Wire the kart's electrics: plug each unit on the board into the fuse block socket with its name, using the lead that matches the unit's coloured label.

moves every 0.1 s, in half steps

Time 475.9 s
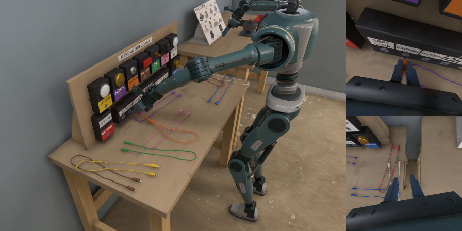C536 R579654686452587512524500597028e681608680 L445704538441574531547500588012e523616483

L490502504e498508507
L486500508500502500500e495504515
L481500509e492502524
L480498511e494502522
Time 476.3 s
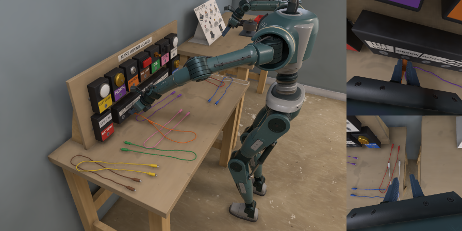C536 R579653686452587512524500597028e681608680 L442705539442575531548500588012e522617486

L478498512e495510518
L478498512e497512514
L480498511
hold
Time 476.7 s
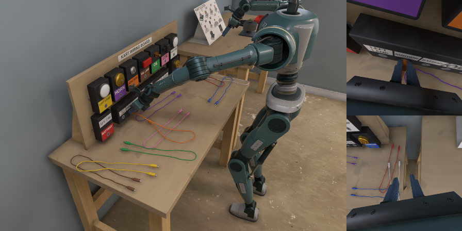C536 R579654686452587512524500597028e681608680 L441705540442575531548500588012e522618488

L486498508503500503500
hold
hold
L494500503
